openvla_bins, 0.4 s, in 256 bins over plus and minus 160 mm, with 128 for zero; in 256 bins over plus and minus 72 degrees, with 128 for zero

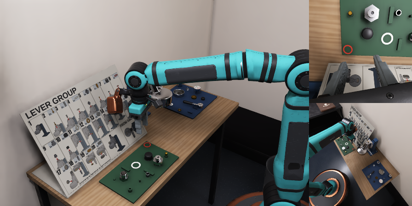R -49 94 1267, 4 85 52, -37 50 -78, 50. Base. Camera 906, -1 -84 -55

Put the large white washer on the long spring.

114 193 115 130 111 120 115 128 128 128
